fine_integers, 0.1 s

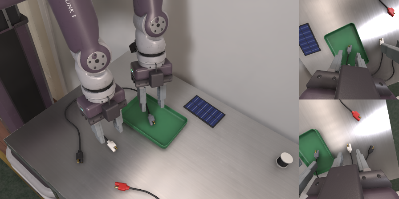R 470 -51 909, 17 -4 -98, -23 -97 -1, 42. L 499 85 915, 22 -15 -96, -57 -82 0, 42. Camera 723 -283 1427, -35 55 -76, 79 60 7
46958,-5100,90869,30926,-3686,2735,4185,49927,8462,91508,28944,-9100,4021,4182

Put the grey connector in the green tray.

46478,-5128,95114,30915,-3676,2696,4185,49469,8708,95749,28947,-9092,3974,4182
